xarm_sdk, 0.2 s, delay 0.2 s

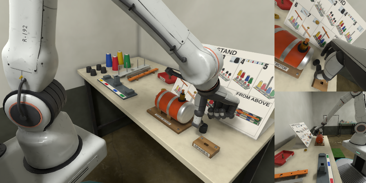R 434 -377 44, 0 0 -100, 93 -36 0, 27, tips 23 33 155, 23 100 157, 9 62 106, -14 57 94, -30 56 84. Base. Camera -113 -430 431, 75 48 -46, 54 -84 -1
arm.set_servo_cartesian([434.0, -376.6, 44.4, 179.8, -0.2, 69.1])
arm.set_gripper_position(167)
arm.move_thumb(23.2, 32.8, 154.7)
arm.move_index(23.4, 99.9, 156.6)
arm.move_middle(9.2, 61.9, 105.6)
arm.move_ring(-14.1, 57.0, 94.0)
arm.move_little(-30.3, 55.7, 84.1)
base.move(0.0, 0.0, 0.0)

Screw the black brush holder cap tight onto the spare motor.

arm.set_servo_cartesian([434.8, -376.5, 19.4, 179.8, -0.2, 69.1])
arm.set_gripper_position(130)
arm.move_thumb(23.8, 38.2, 153.7)
arm.move_index(23.8, 96.9, 156.1)
arm.move_middle(9.2, 61.9, 104.1)
arm.move_ring(-14.2, 56.9, 92.4)
arm.move_little(-30.0, 56.2, 83.8)
